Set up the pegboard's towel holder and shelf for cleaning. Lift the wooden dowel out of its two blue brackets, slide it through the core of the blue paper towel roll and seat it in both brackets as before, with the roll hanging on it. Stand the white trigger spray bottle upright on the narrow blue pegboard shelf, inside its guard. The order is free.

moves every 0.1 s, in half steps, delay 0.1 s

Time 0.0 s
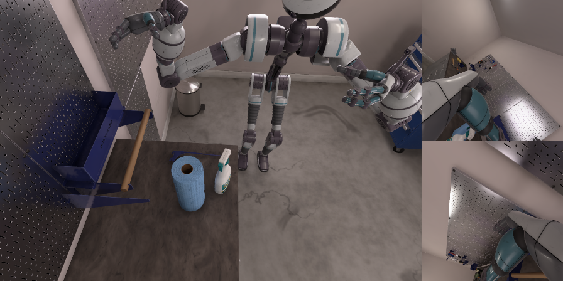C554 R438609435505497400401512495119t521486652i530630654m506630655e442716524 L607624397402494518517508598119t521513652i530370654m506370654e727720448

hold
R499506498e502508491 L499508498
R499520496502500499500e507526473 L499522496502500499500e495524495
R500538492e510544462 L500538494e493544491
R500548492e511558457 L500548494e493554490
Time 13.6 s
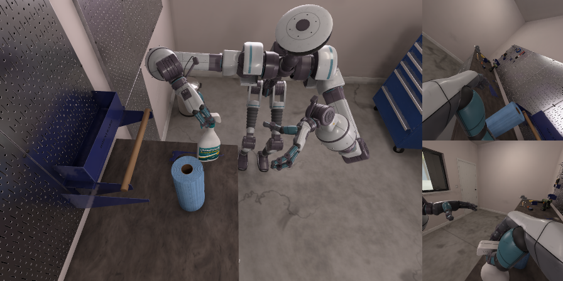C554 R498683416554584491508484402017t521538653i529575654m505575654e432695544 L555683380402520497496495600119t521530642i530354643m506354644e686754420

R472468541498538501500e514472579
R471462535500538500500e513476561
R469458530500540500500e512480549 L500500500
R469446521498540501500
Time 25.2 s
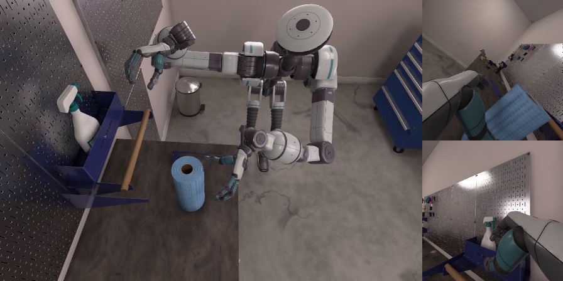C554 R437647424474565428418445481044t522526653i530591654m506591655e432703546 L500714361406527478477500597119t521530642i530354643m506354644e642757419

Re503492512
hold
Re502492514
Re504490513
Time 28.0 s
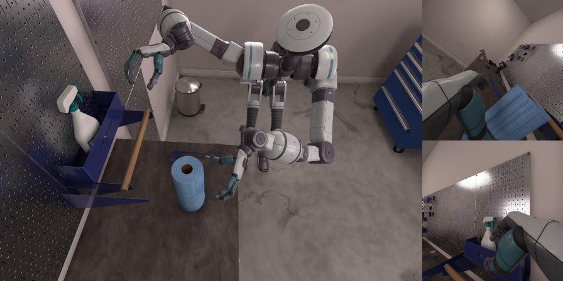C554 R437647424474565428418445481044t522526653i530591654m506591655e447663576 L500713361406527478477500597119t521530642i530354643m506354644e642757419

hold
hold
R502500499
R501502498
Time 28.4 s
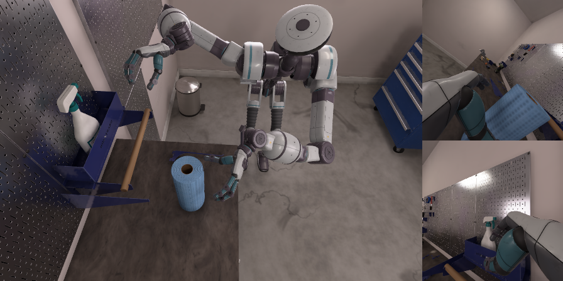C554 R436647424474565428418446481044t522526653i530591654m506591655e447663576 L500714361406527478477500597119t521530642i530354643m506354644e642757419

R502514491506506498500
R499528482512514499500
R501538473516520499500e489474439
R500542469521522500500e489470430 L501502498
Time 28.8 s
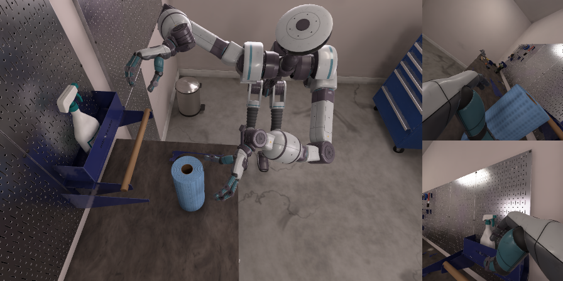C554 R436651422470568434417447483044t522526653i530591654m506591655e446660569 L500713361406527478477500597119t521530642i530354643m506354644e642757419

R500544469521522500500
R498544470521522500500
R500544471521522500500
R500544469523522500500
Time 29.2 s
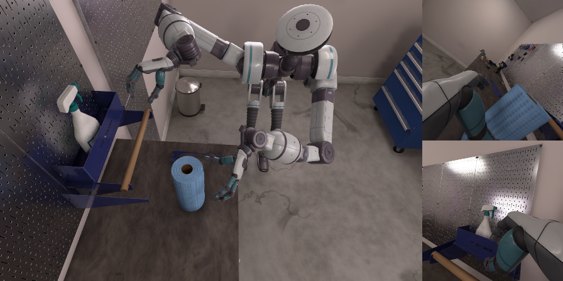C554 R435660417460577450415449489044t522526653i530591654m506591655e447650554 L500714361406527478477500597119t521530642i530354643m506354644e642757419

R499546467523524500500e536418423
R498550463525526499500e558396417 L500500500
R499554461525526499500e564398403
R501554460527528499500e556424389
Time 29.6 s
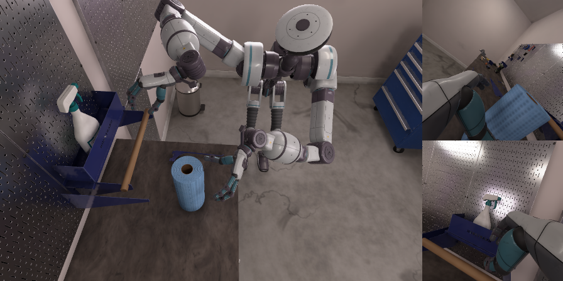C554 R435671411454584472413451496044t522526653i530591654m506591655e457631537 L500714361406527478477500597119t521530642i530354643m506354644e642757419

R497558459527528499500e547450381
R495558460525526499500
R497548468521522500500
R498532480515514500500
